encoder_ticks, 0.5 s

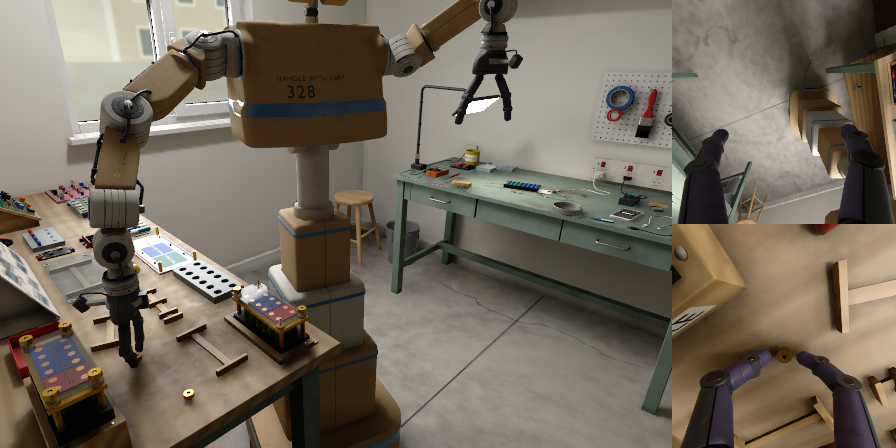R joints 59 46 -107 44 -45 11 -71, 357 -525 820, 0 0 -100, -98 22 0, 29, tips 0 -24 146, 0 22 147. L joints 135 39 -116 108 -84 33 -118, 362 303 1242, 0 0 -100, 0 -100 0, 126, tips 0 75 146, 0 -74 147. Torso joints 665. Base. Camera 1157 -441 1371, -85 38 -36, 41 91 0
2716,2575,828,2553,1530,2170,1236,29,0,-24,146,0,22,147,3582,2494,725,3275,1092,2423,711,126,0,75,146,0,-74,147,665,0,0,2048

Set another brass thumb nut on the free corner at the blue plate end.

2709,2567,826,2538,1537,2177,1231,28,0,-21,146,0,20,147,3582,2494,725,3274,1092,2423,711,126,0,75,146,0,-74,147,665,0,0,2048
